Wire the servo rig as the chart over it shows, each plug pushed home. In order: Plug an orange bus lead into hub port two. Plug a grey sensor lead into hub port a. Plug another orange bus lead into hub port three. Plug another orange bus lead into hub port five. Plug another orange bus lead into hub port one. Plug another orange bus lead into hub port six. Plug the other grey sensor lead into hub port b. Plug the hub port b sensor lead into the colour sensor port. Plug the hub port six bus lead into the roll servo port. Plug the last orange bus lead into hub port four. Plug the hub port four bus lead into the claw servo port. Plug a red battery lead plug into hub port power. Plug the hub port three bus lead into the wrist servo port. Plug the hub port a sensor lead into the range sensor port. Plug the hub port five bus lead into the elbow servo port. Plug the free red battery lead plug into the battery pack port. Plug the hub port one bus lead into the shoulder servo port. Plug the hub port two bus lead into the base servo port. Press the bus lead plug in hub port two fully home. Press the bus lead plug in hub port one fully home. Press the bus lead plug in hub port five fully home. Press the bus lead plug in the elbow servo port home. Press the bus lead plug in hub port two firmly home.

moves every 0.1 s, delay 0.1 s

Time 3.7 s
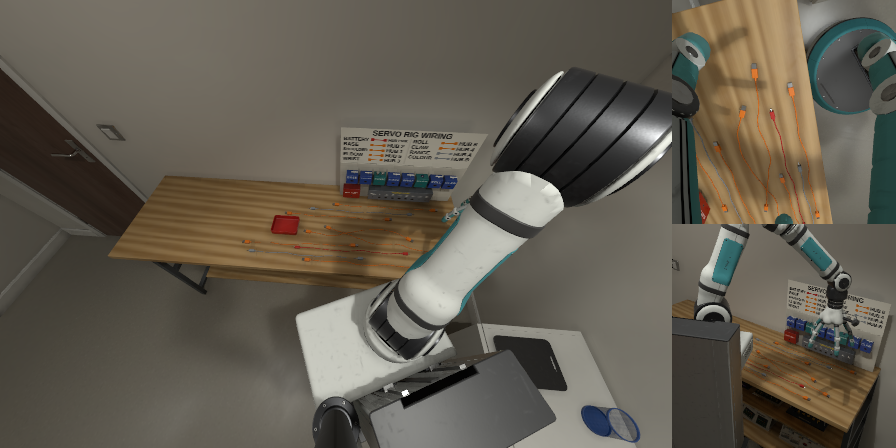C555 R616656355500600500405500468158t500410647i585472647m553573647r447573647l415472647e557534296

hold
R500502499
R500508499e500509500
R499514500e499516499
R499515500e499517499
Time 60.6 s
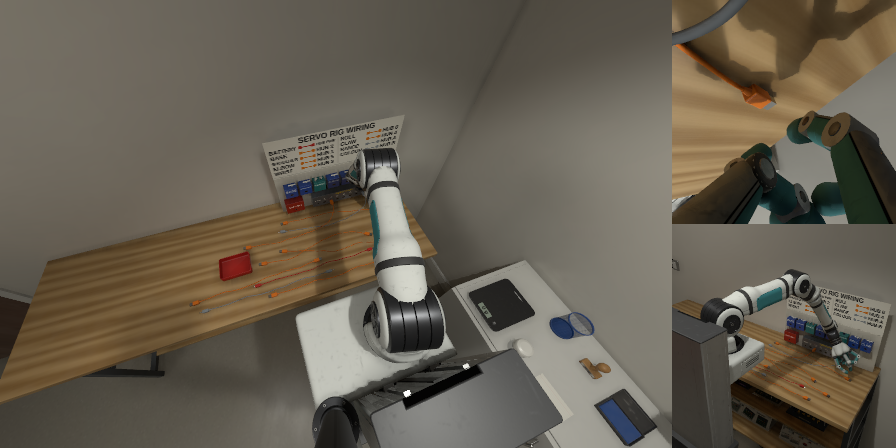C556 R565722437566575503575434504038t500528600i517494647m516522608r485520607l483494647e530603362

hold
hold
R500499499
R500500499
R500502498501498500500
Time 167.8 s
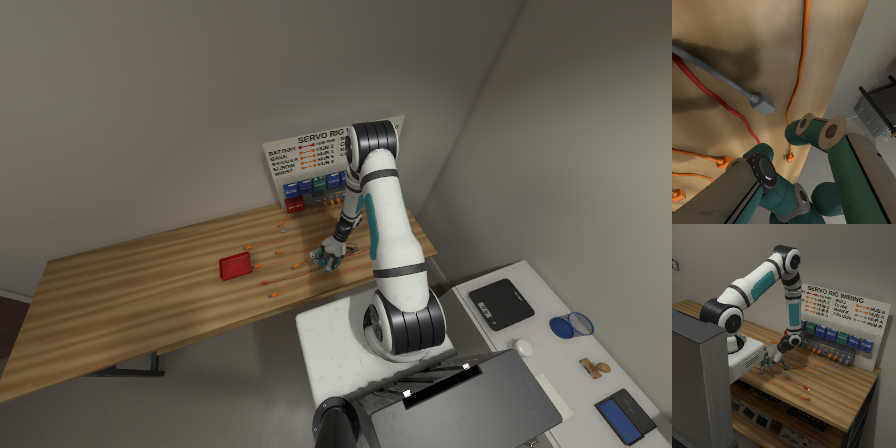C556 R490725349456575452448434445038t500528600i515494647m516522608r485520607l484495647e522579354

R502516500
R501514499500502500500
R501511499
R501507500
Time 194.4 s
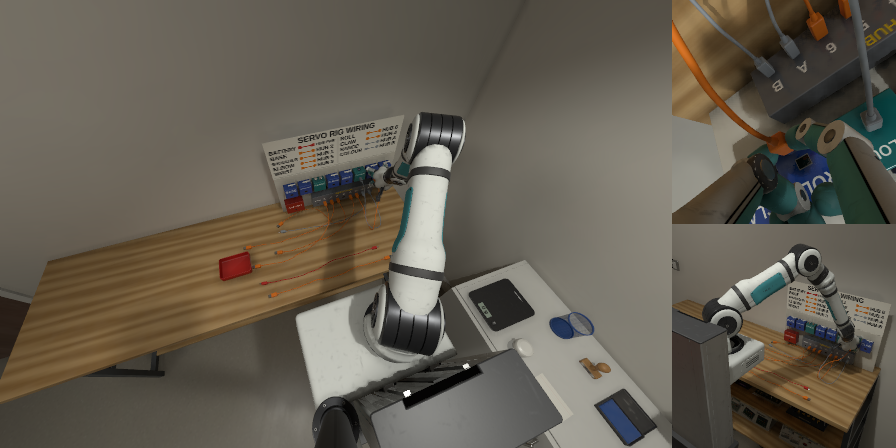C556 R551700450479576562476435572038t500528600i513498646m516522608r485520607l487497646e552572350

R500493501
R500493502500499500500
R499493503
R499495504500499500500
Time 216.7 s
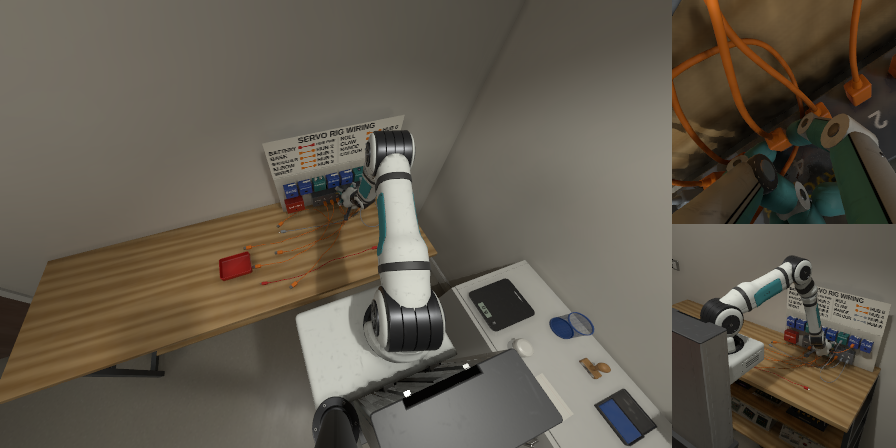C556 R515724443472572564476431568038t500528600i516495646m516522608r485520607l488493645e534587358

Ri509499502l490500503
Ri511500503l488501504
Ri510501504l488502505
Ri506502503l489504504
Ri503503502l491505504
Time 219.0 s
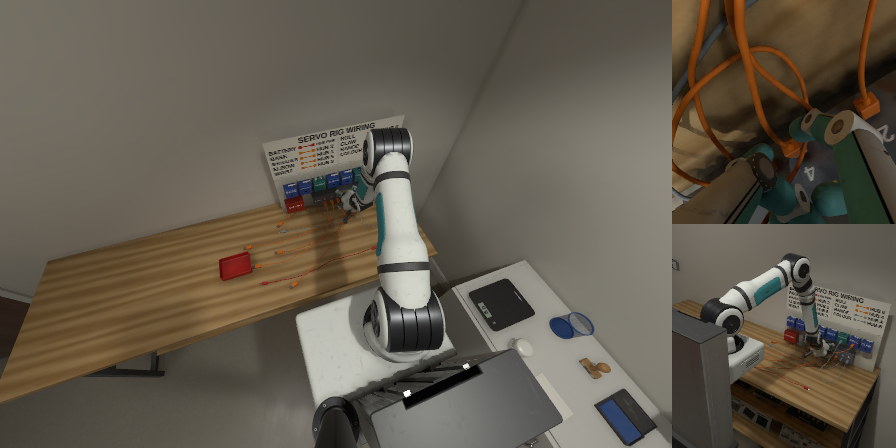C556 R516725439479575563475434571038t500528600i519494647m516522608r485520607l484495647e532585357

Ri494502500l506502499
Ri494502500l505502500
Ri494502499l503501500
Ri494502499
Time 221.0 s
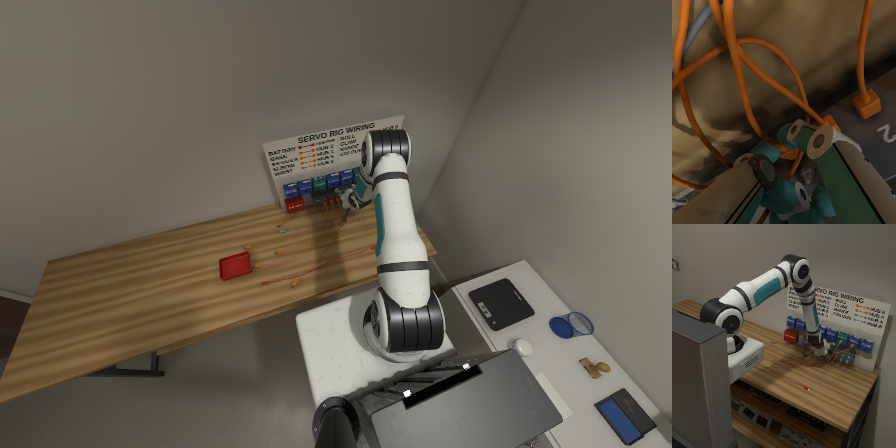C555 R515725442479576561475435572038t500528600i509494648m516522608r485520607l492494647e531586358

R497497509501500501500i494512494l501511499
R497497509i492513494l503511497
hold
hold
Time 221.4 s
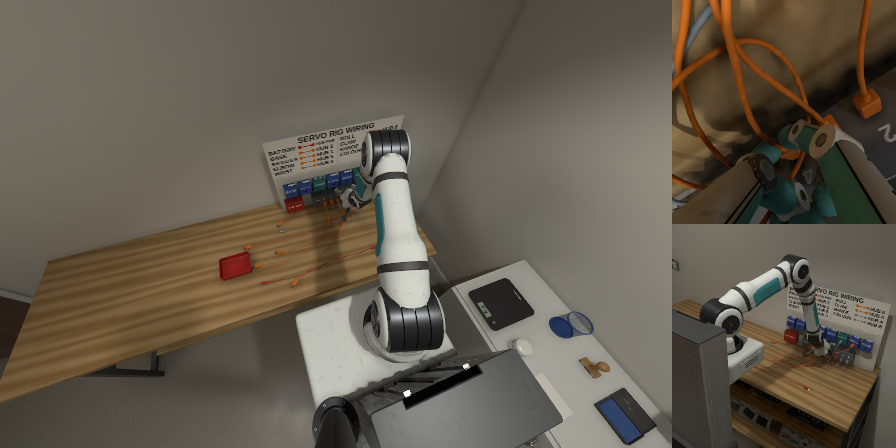C555 R515725442479577561476436573038t500528600i509495647m516522608r485520607l492495647e531586359

R497497508
R498497506
R499497504
R500497502
R500497500
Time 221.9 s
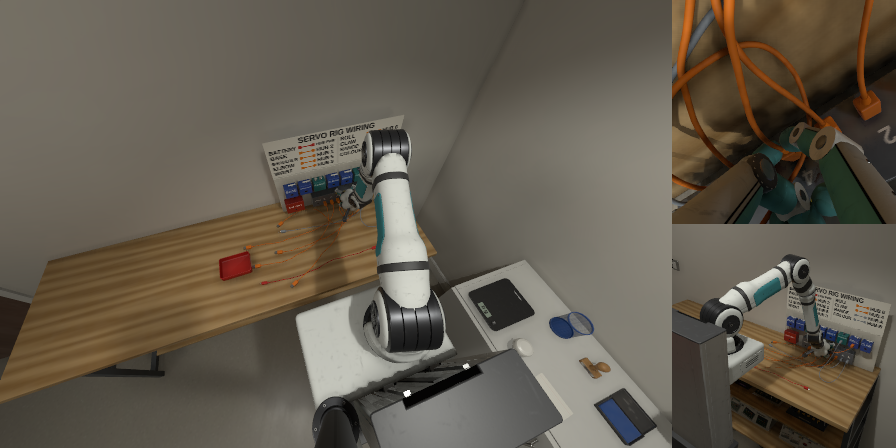C555 R515726441479577561475436572038t500528600i509497647m516522608r485520607l491497647e532586358

R500497500
Ri499498500l502498499
R500496501i498495500l503495498
Ri498493500l504493498
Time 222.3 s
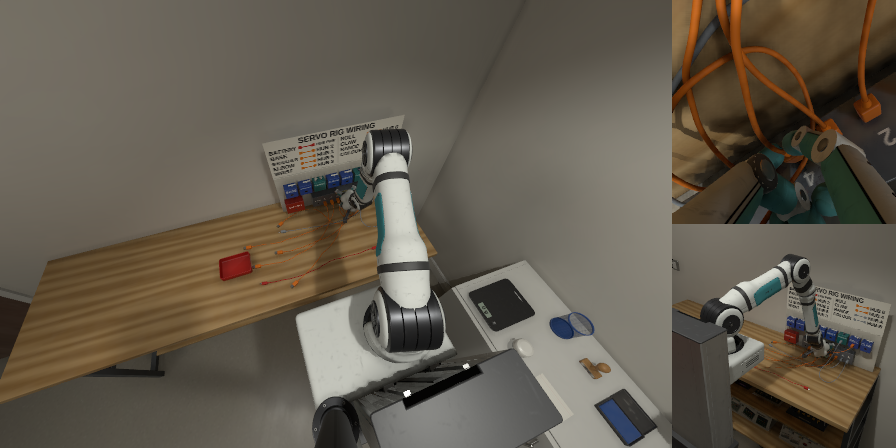C556 R516726440479576561476435572038t500528600i508500647m516522608r485520607l491500647e532586358

Ri496495499l506495497
Ri505494500l496494500
Ri505497501l495496500
Ri507500501l494500501
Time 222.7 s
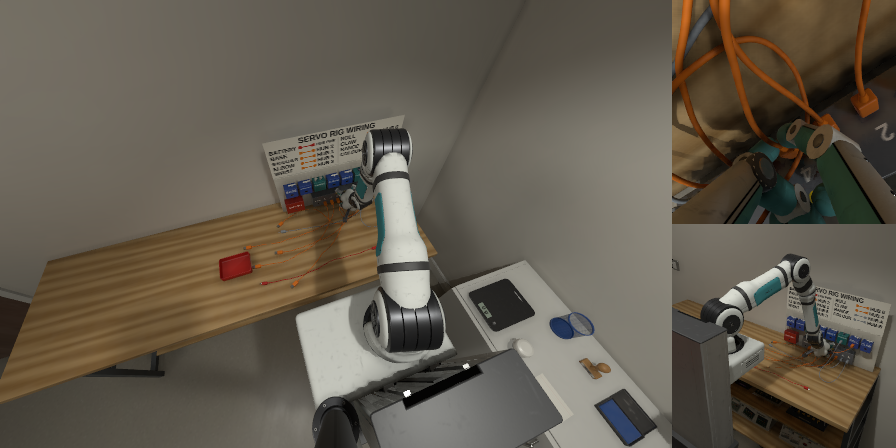C556 R516725440479576562476434572038t500528600i509492648m516522608r485520607l491492647e532586358

Ri507502500l493502501
Ri505503500l496503500
Ri503502499l497502499
hold
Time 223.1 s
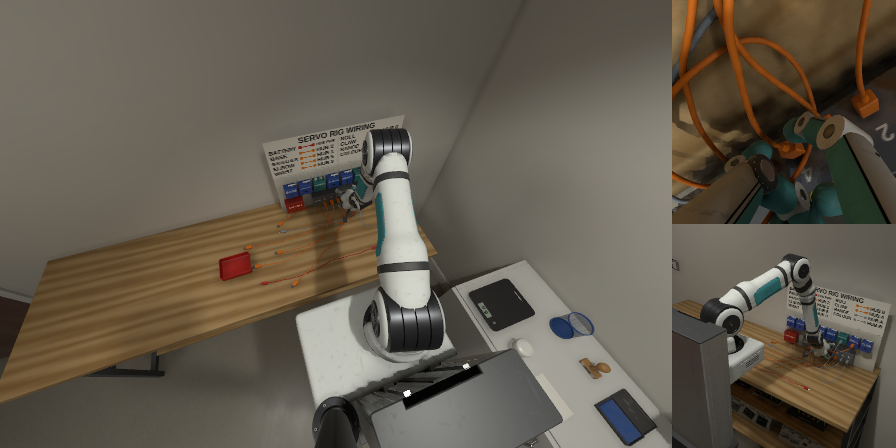C556 R516725440478576562476434572038t500528600i516493647m516522608r485520607l484493647e532586358

hold
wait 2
R502496497
R503491493
R503485486500499500500
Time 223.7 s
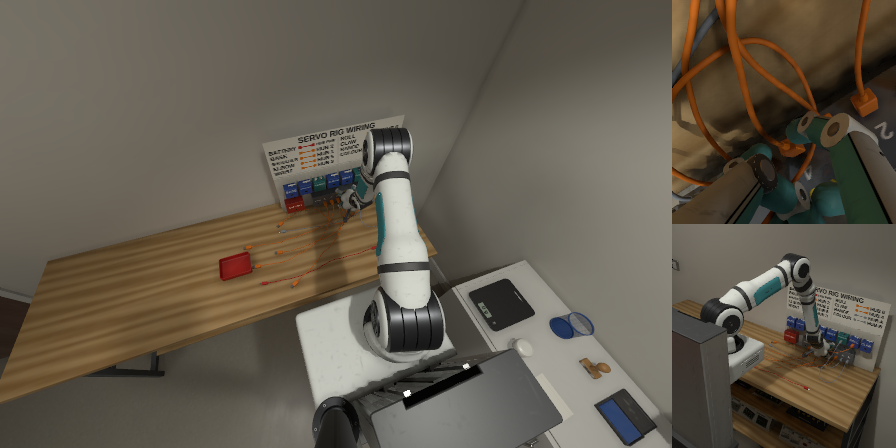C556 R516724439479576562476434572038t500528600i517494647m516522608r485520607l483494646e532585357

R502480478500496500500
R497479469500491500500
R491481462500485500500
R484488457500478500500
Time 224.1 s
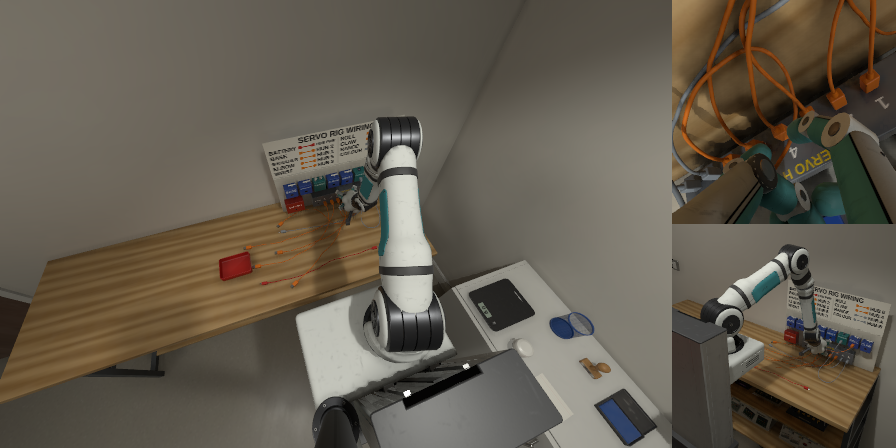C556 R515716429473576560469434569038t500528600i517494647m516522608r485520607l483494646e534576353

R478495453500472500500
R474500451500469500500
R472501451500468501500
R471502450499468501500
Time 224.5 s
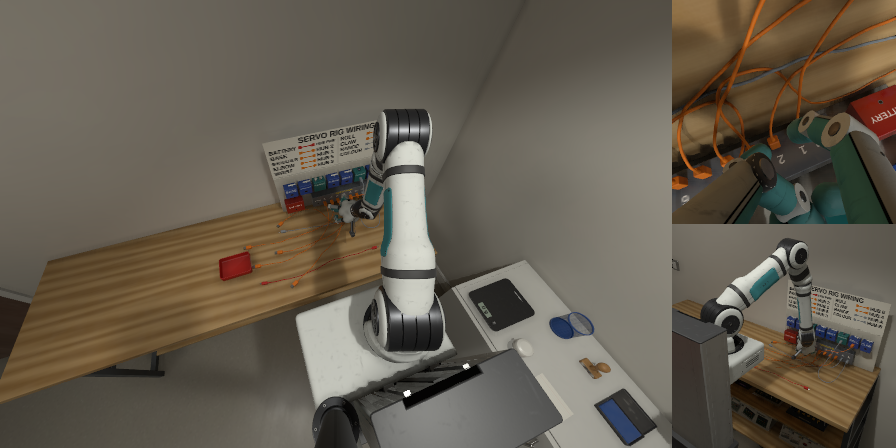C556 R505714409452576545444434551038t500528600i517494647m516522608r485520607l483494646e536570350

R471502450499467500500
R471501450500467500500
R470501450500467501500
R470501451499467501500
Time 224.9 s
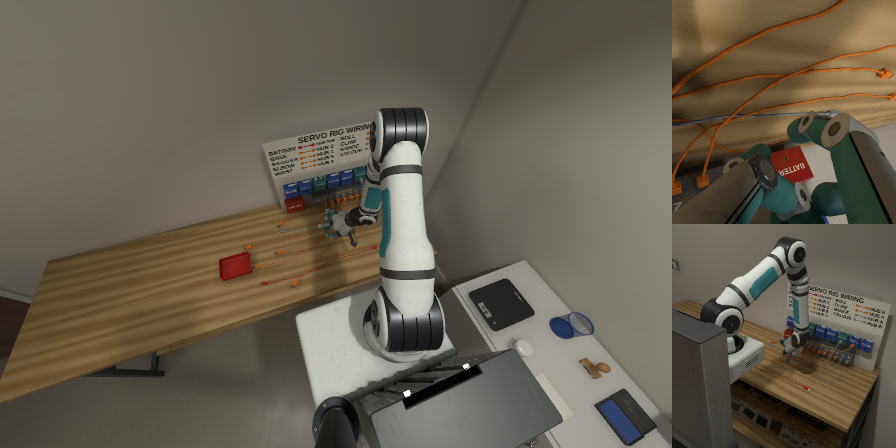C556 R492715388437576519427435520038t500528600i517494647m516522608r485520607l483494646e534569350

R470501451499467500500
R470502451500468500500
R469501451500468500500
R469501451499467500500
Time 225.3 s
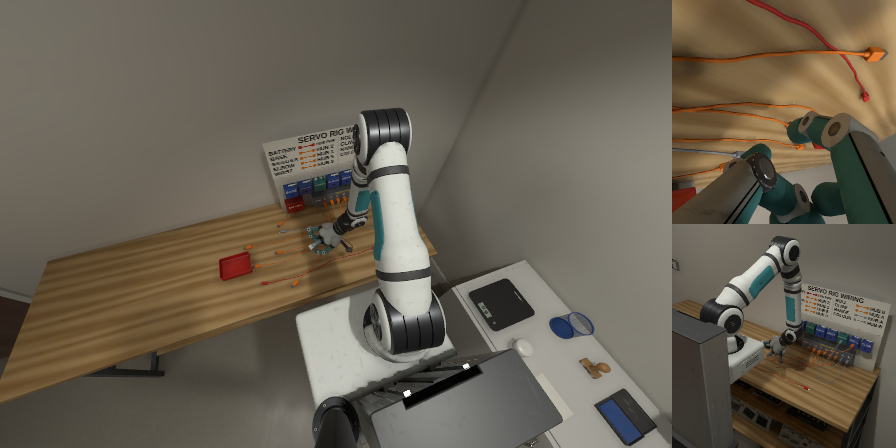C556 R479716366436576488426435485038t500528600i517494647m516522608r485520607l483494646e525569349

R469501452499468500500
R471503454500470501500
R474505458500473501500
R480508466499478500500
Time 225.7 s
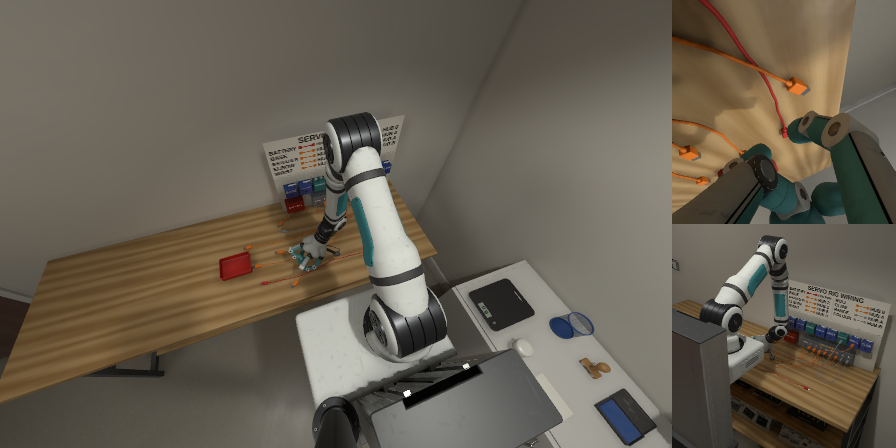C556 R467717346448576461440435454038t500528600i517494647m516522608r485520607l483494646e511571346

R485509476499484500500
R493509486500491500500
R498507495
hold
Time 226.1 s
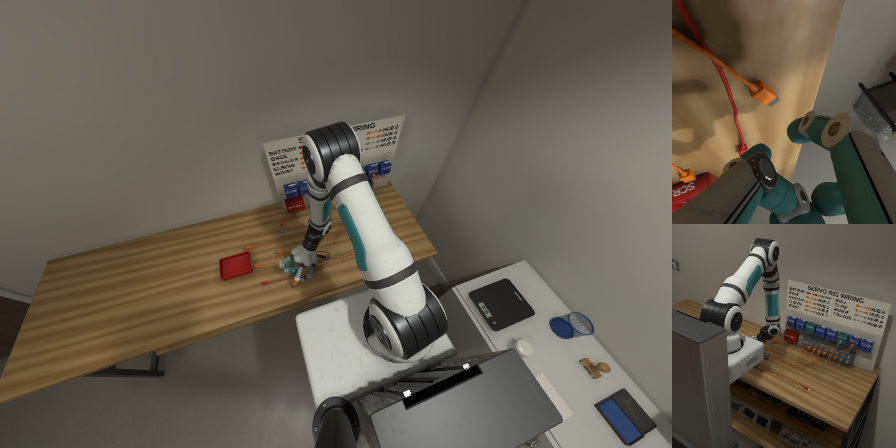C555 R461721337457576451450435443038t500528600i517494647m516522608r485520607l483494646e501575344

R501500499500500501500
hold
hold
R501502499
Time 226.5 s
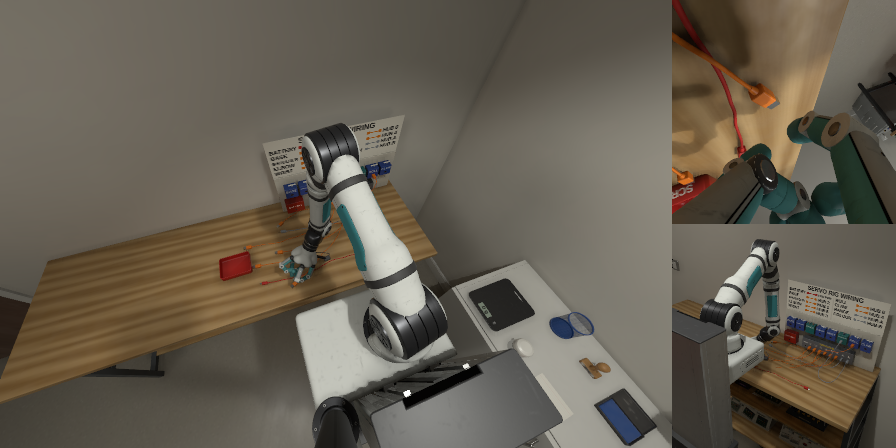C556 R461722336457575451451434443038t500528600i517494647m516522608r485520607l483494646e501576344

R501506499500501500500
R500511498
R500514498500501500500
R500516498500501500500
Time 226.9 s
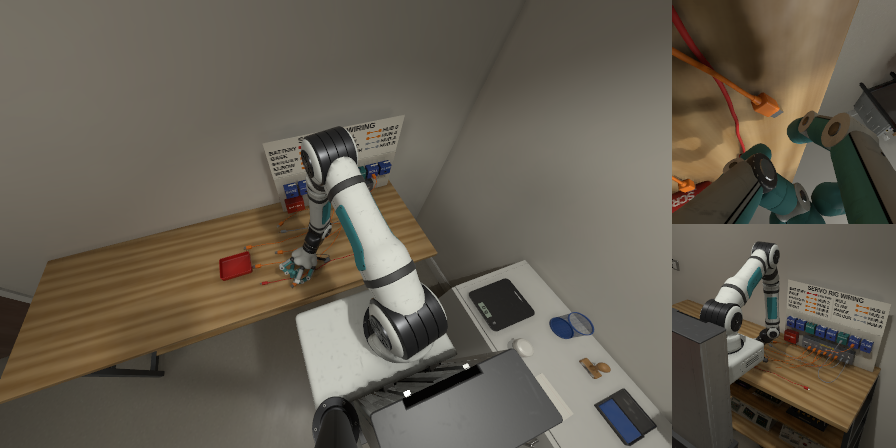C555 R461725336456575451450434444038t500528600i517494647m516522608r485520607l483494646e500578346

R500516499500501500500
R501514499
R501510499
R501506499
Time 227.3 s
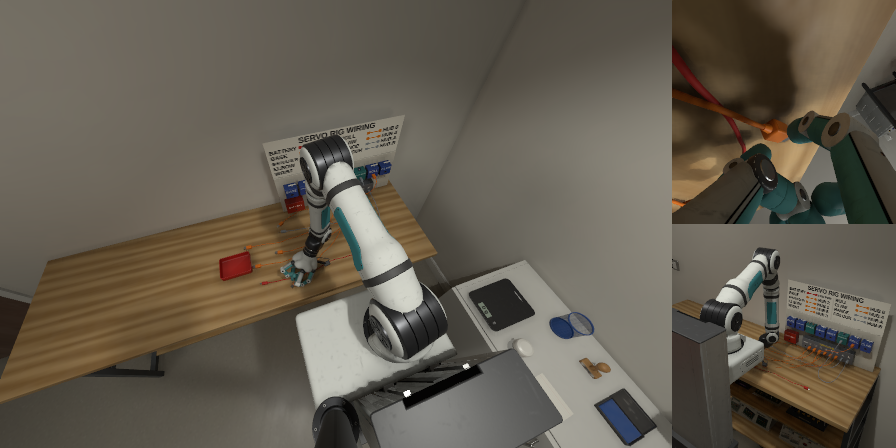C556 R460732336456575451449434444038t500528600i517494647m516522608r485520607l483494646e498584348

R501504499
hold
hold
Ri500500499
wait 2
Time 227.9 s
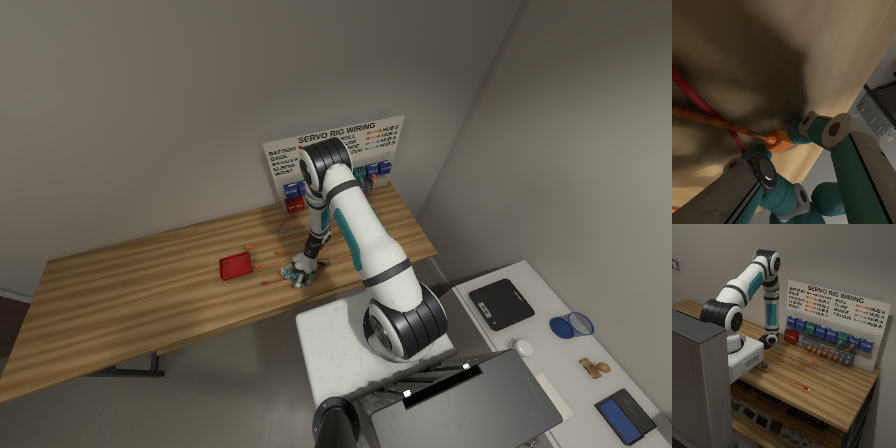C556 R460734336456575451449434444038t500528600i517495646m516522608r485520607l483494646e498586348

R502500500
Ri500500501l500501501
R502500501
Rl500499501
Ri500499500l499498500
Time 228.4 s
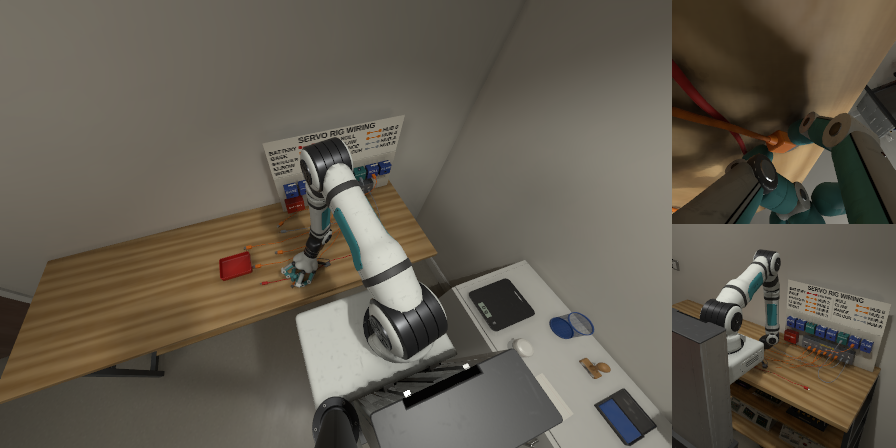C555 R461734336456575451449434444038t500528600i517495647m516522608r485520607l483496647e498587349

Ri501497500l499496500
Ri501496500l498495500
Rl498494500
Ri493500500l507499500
Ri492501498l509502498
Rl508502498
R502500499i496500499l504499498
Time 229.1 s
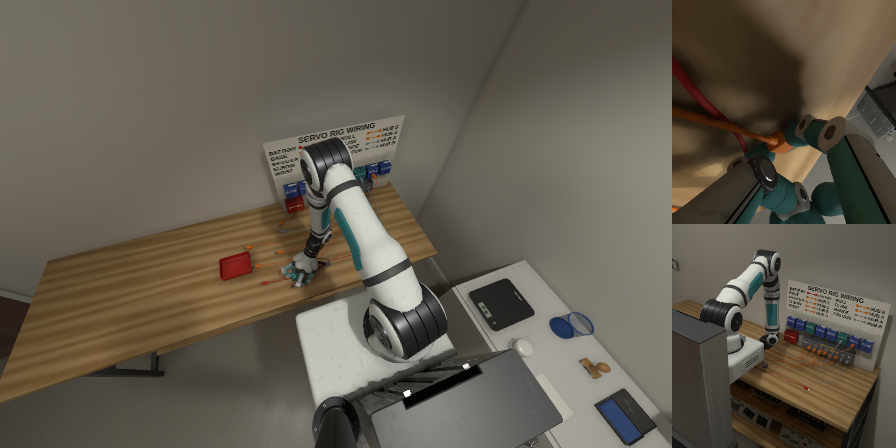C556 R461734336456575451449434444038t500528600i514495646m516522608r485520607l486495646e498587349

Ri496499499
Rl503498499
Ri497498499
hold
hold
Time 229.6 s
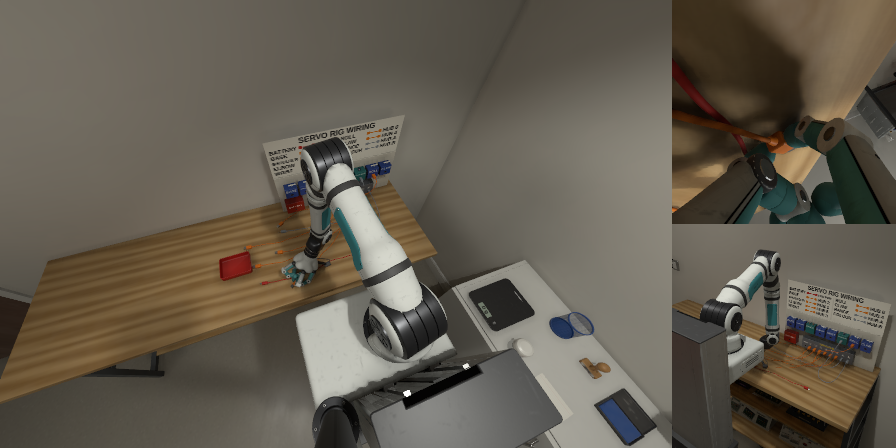C555 R461734336456575451449434444038t500528600i513495647m516522608r485520607l486495646e498587349

Rl503498499
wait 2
R501497499
R501492499
R501483500
R502474500500501500500l503501499
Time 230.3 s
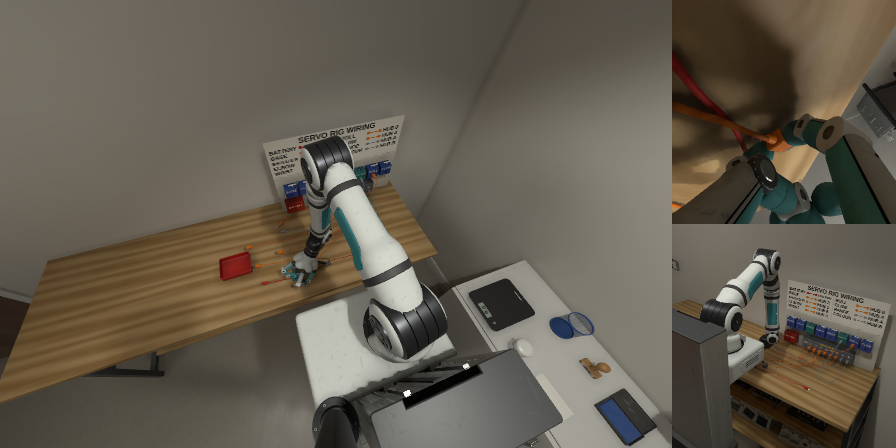C556 R461732336456575451449434444038t500528600i514494647m516522608r485520607l486493647e499585348

R507467503500503500500
R513464508500505500500
R523466515500510500500l504500498
R532470521500514500500i497501499
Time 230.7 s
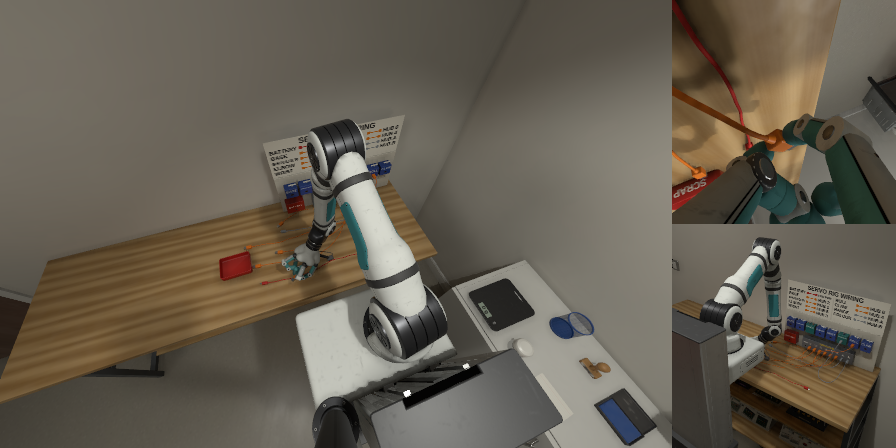C555 R463720338454576454447435446038t500528600i514494647m516522608r485520607l485494647e504573345

R541475528499518501500
R546478532499521501500
R548480534500522500500
R548480534500522499500
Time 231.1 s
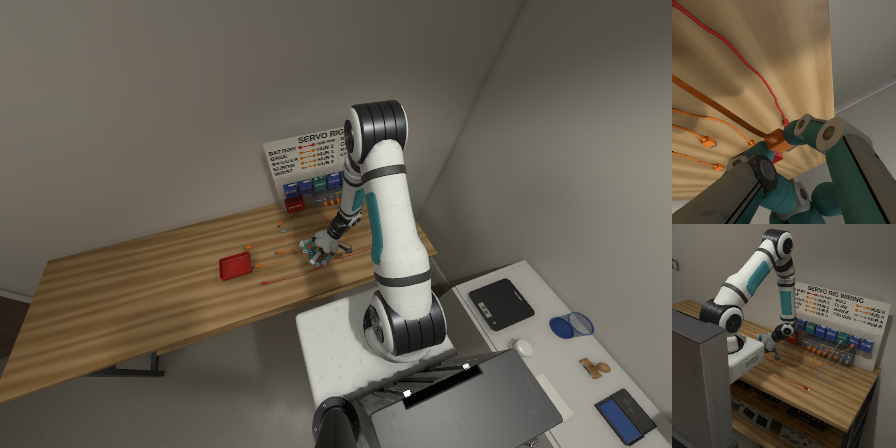C556 R481708352442575469434434465038t500528600i514494647m516522608r485520607l486493647e521564344

R548480533500522499500
R548480533500522500500
R547481534500522500500
R547482535500522500500
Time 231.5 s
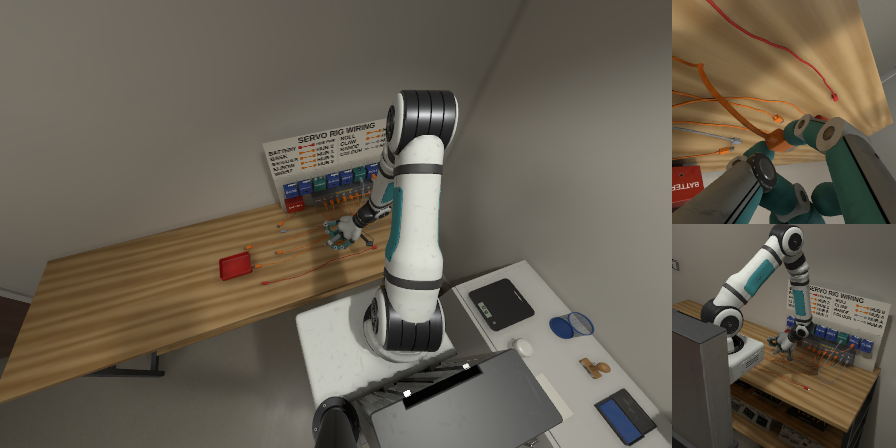C556 R501699367435575490426434488038t500528600i514494647m516522608r485520607l486493647e539557340

R546484536500523500500
R546486537500523500500
R546489538500522499500
R545491539500522499500
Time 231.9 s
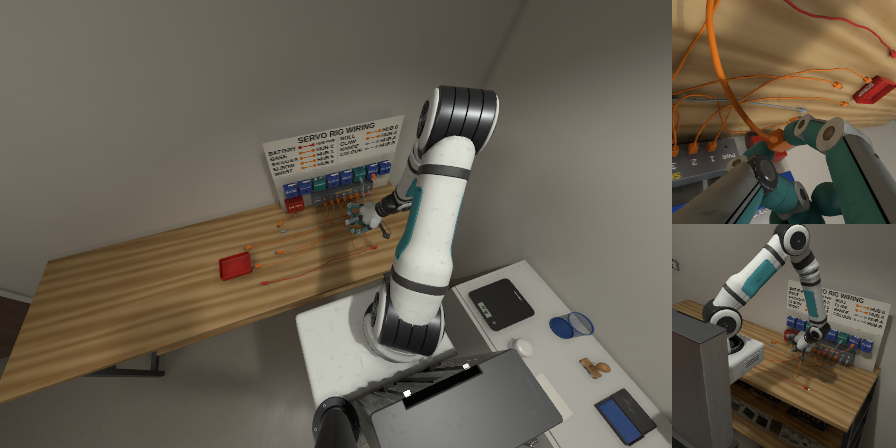C555 R521693384435575511426434514038t500528600i514494647m516522608r485520607l486493647e550554335

R544492540501523500500
R545493540501523500500
R544494540500523499500
R543494541500523499500
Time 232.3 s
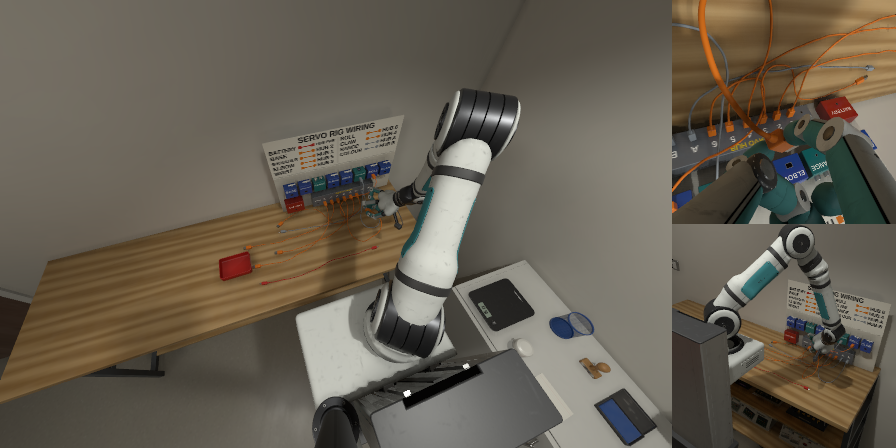C556 R541690402442575532435434538038t500528600i514494647m516522608r485520607l486493647e558554334

R540496543501523499500
R537499545501523500500
R532504548501523500500
R528507550500523499500
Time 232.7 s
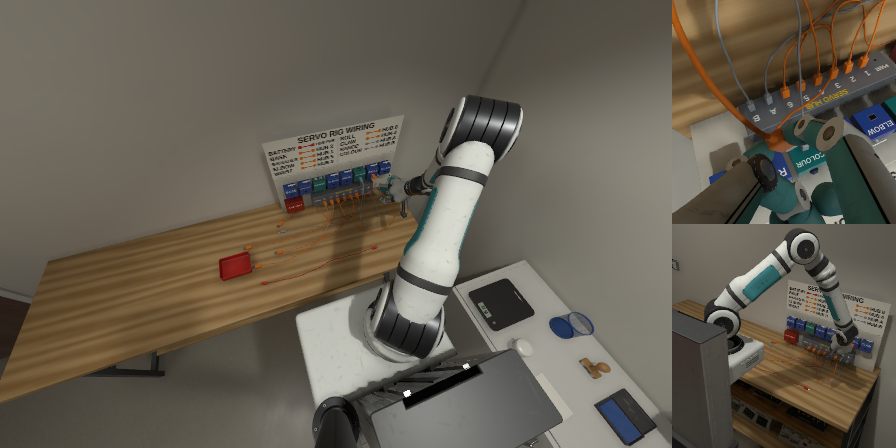C556 R558689421456575549451434557038t500528600i514494647m516522608r485520607l486493647e562558336

R523510551500522499500
R518512550501520499500
R511514544501516499500
R504514538501511499500
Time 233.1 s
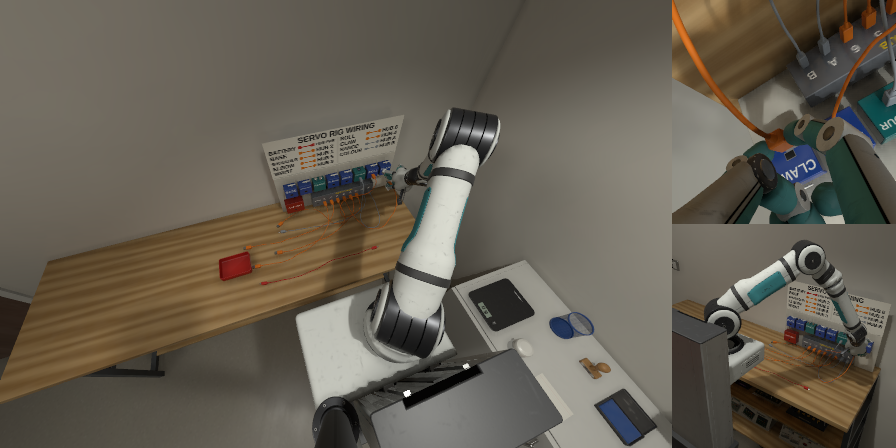C556 R568695443473576560470435569038t500528600i514494647m516522608r485520607l486493647e562567343

R499512529501507500500
R496509520
R495505511
R497502505500500499500
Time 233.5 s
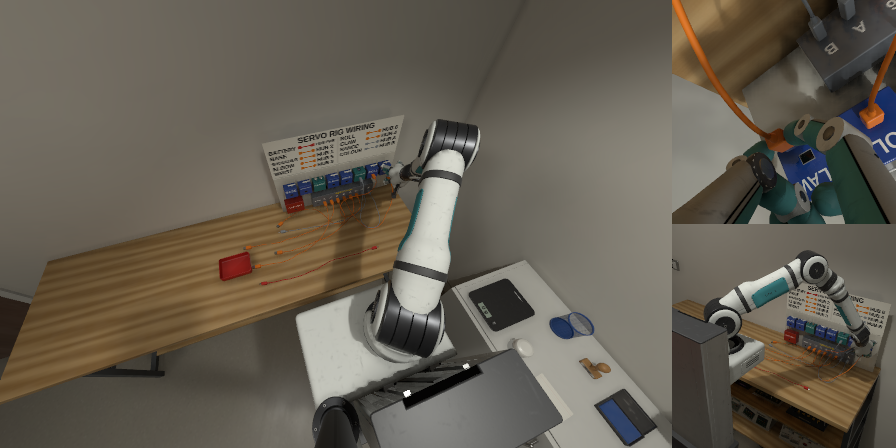C556 R568700455478575562476434571038t500528600i514494647m516522608r485520607l486493647e561577350

R498501501
hold
hold
hold
hold
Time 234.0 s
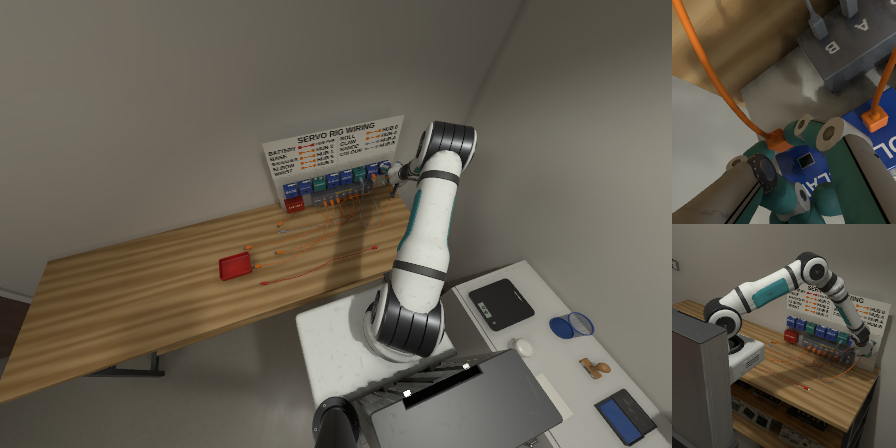C556 R568700456479576562476435572038t500528600i514494647m516522608r485520607l486493647e560578351

hold
R499498498
hold
R499498499
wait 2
Ri493504498l505504499
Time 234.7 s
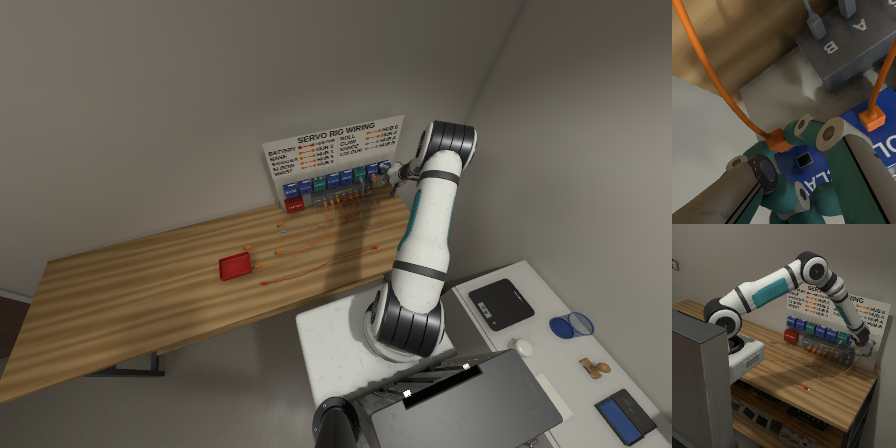C556 R568700456479576562476435572038t500528600i514494647m516522608r485520607l486493647e560578351

Ri488505493l510506495
hold
Ri490501494l511502494
Ri491499495l511500494
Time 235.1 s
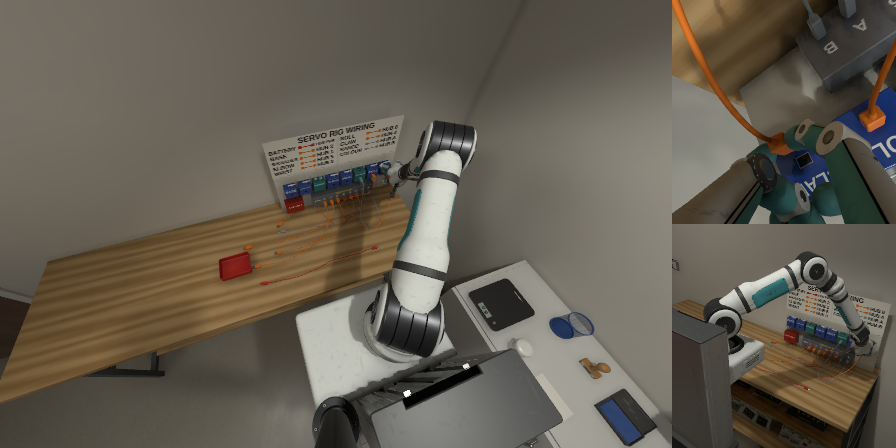C556 R568700456479576562476435572038t500528600i512498646m516522608r485520607l486497647e560578351

hold
hold
hold
hold
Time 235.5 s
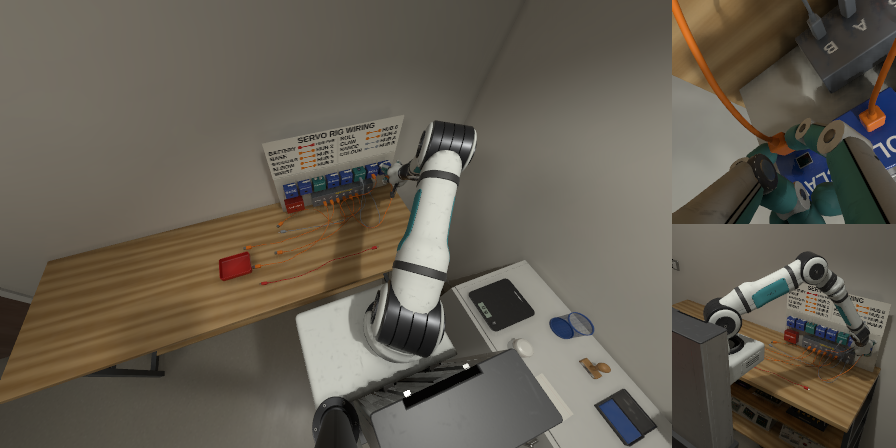C556 R568700456479576562476435572038t500528600i513497646m516522608r485520607l487496647e560578351

R499498499501500499500
R499496499501499498500
R499494500501499497500
R499494500501499496500
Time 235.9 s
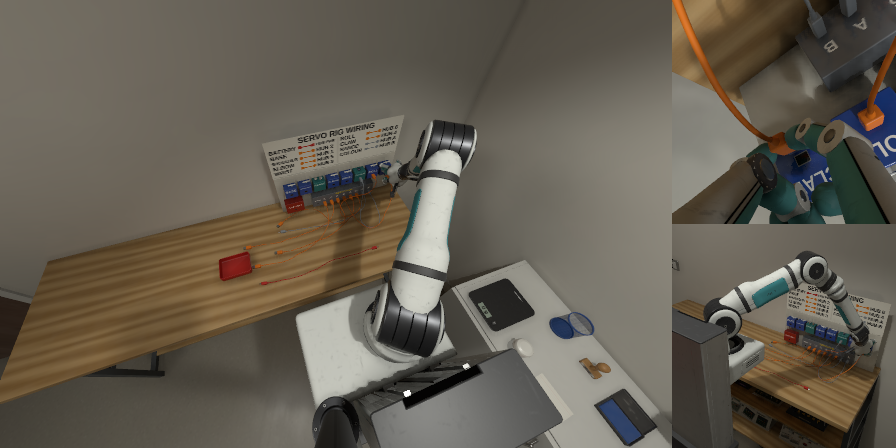C556 R568699456480575562474434571038t500528600i513497646m516522608r485520607l487496647e560577350

R499494501501498496500
R499494502502498497500
R499495503
R498497504500500499500
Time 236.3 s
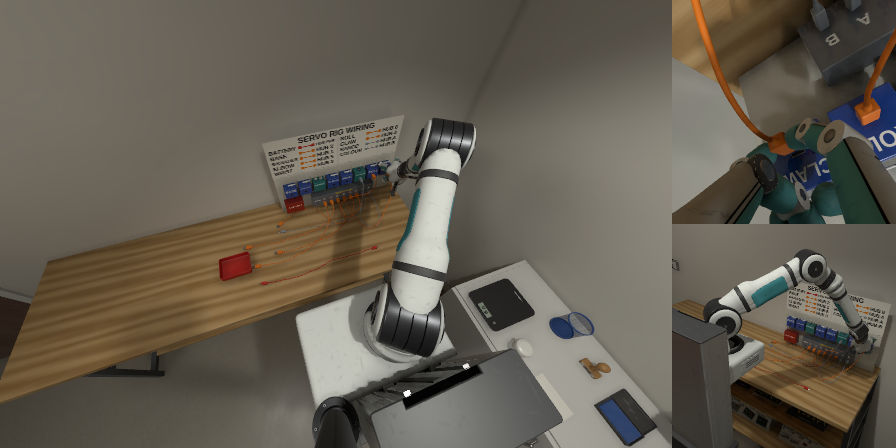C556 R567697457482575563469434569038t500528600i513497646m516522608r485520607l487496647e559576350

R498498504
R498499503
R499499502
R499499501
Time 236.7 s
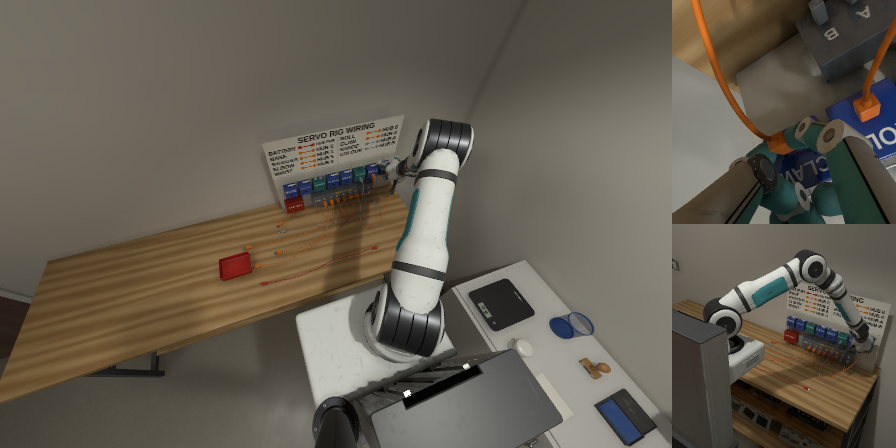C556 R567697459482576563469435569038t500528600i513496646m516522608r485520607l487495647e558577351

hold
R499499500
hold
hold
R499498501
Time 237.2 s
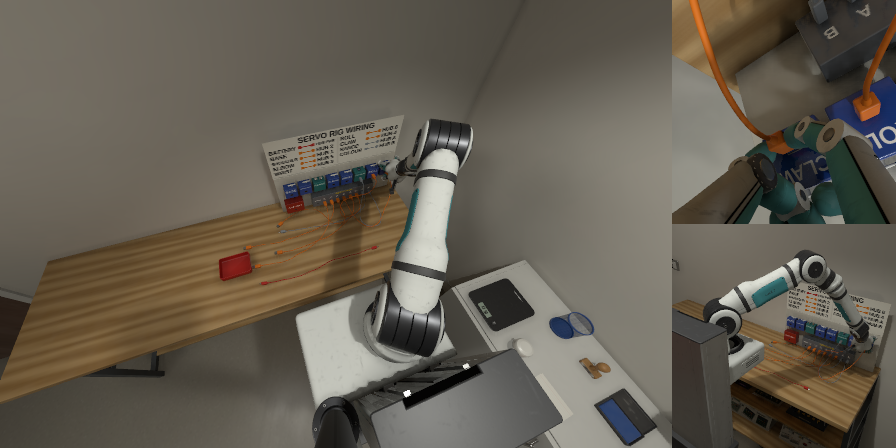C556 R566697459482576563469435569038t500528600i513496646m516522608r485520607l487495647e558577351

R498498503
R498498504
R498498504
R498498503501500500500
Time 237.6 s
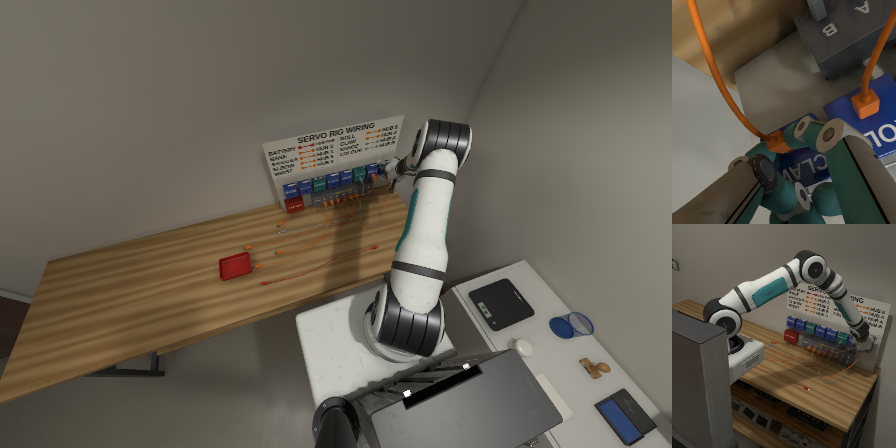C556 R566697460483576563469435569038t500528600i513495646m516522608r485520607l487494647e558577351

hold
hold
hold
R499499501i506498500l497499500
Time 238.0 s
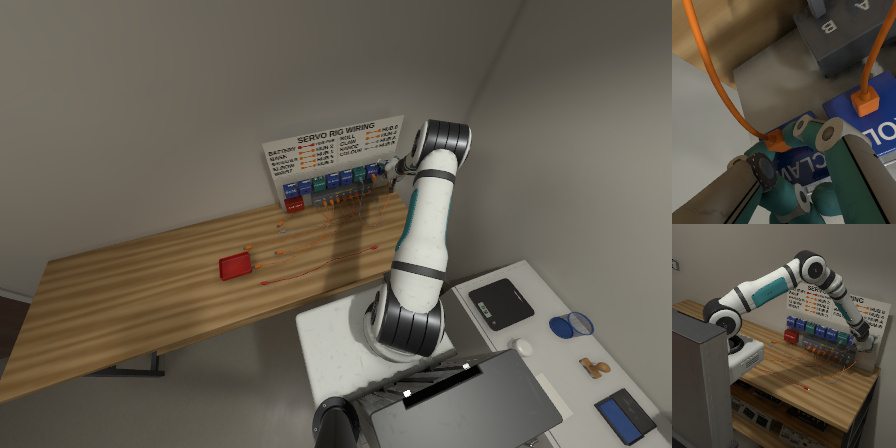C555 R566696461483575563469435569038t500528600i513494646m516522608r485520607l487493647e558577352

Rl496499500
Ri506498500l494498500
Ri504499500l496499500
Ri500501500l499501500
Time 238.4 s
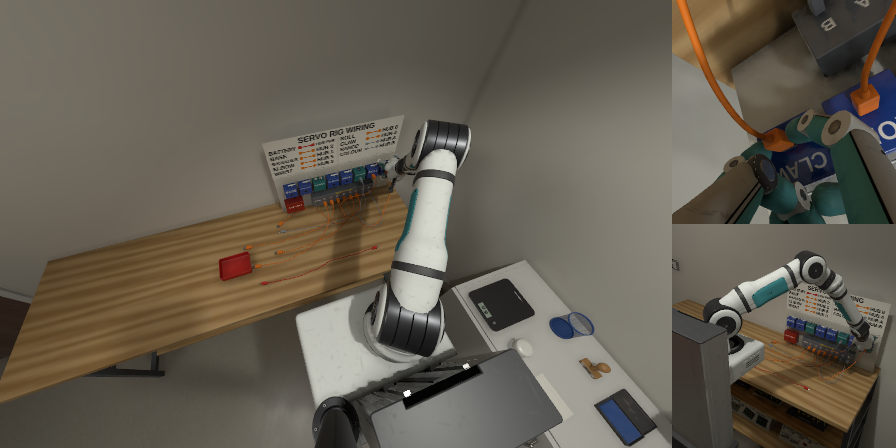C556 R566697461483575563469435569038t500528600i518493646m516522608r485520607l483492647e558578351

Rl501502500
hold
Ri499501500
Rl500501500
hold
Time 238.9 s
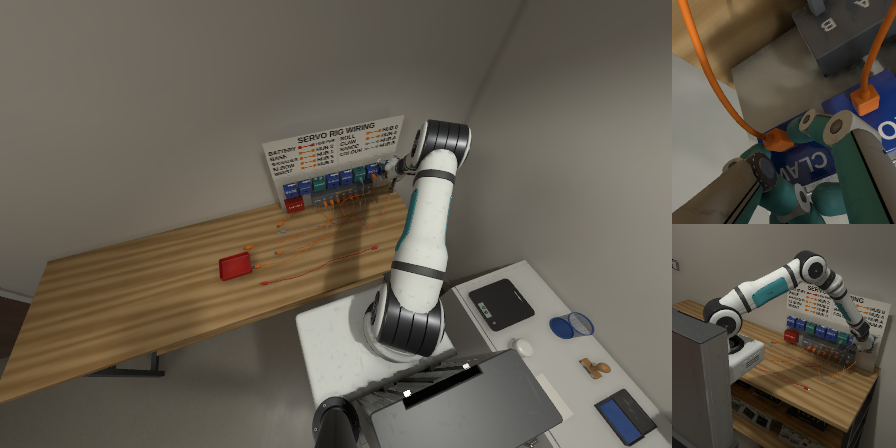C556 R566696461482575564469435569038t500528600i518493646m516522608r485520607l483494647e558577351

hold
R500499497
R501500496500501501500
R502500493499501503500
R503500491499501503500
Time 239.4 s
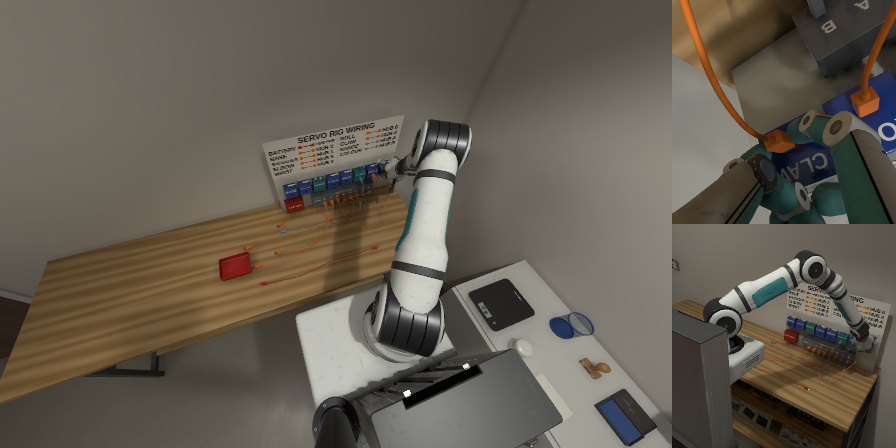C556 R566697461482575564469434569038t500528600i518494646m516522608r485520607l482494647e558577351

R503500490499501503500
R503501490499501504500
R502501492499501503500
R501500495499501502500
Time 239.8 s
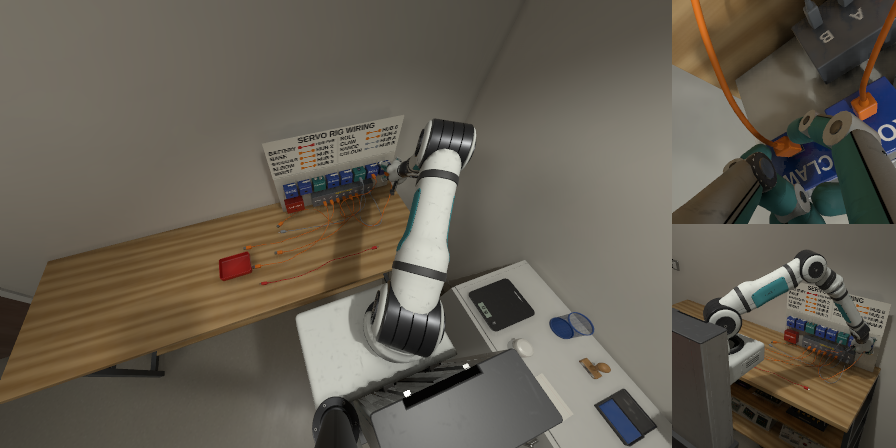C556 R567697457480575563474434571038t500528600i518494646m516522608r485520607l482494647e560576350

R500499497
hold
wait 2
Ri494502500l506502500
hold
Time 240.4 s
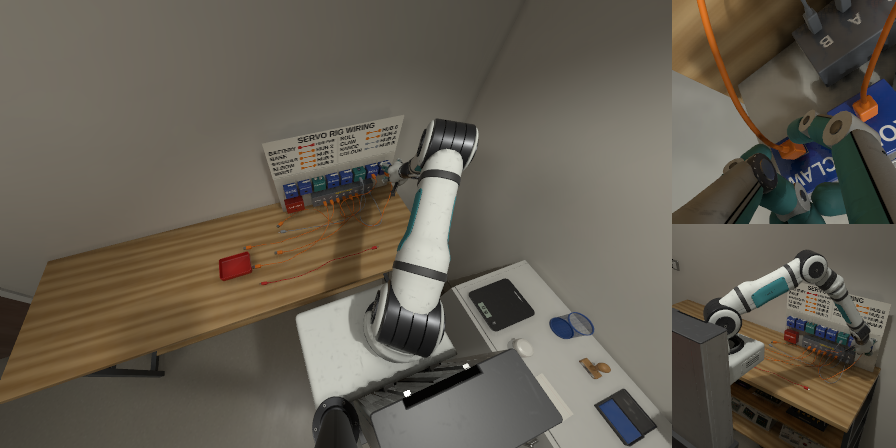C556 R568698456479576562476434572038t500528600i518494646m516522608r485520607l482494647e560576350

Ri494502500l506502500
Ri494502499l506502499
Ri494502499l505502499
Ri496502500l504501500
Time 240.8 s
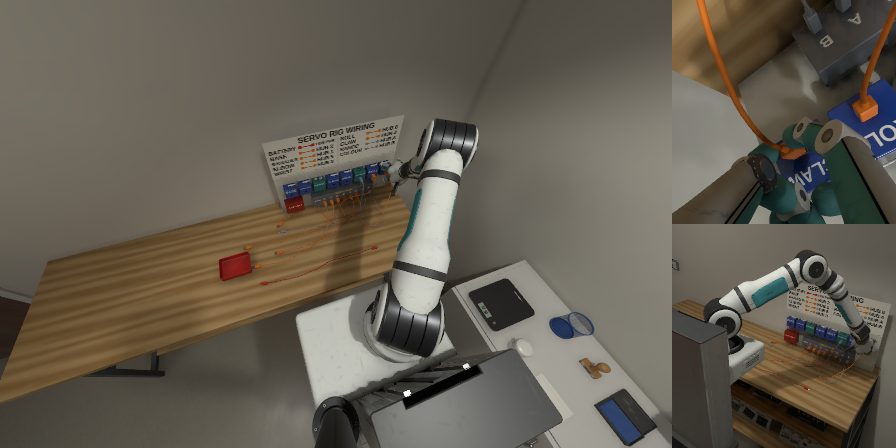C556 R568698456479576562476434572038t500528600i511496646m516522608r485520607l489496647e560576350

hold
Ri497502500l504501499
Ri496502499l506502498
Ri495503498l507503497
Ri494503497l508503496
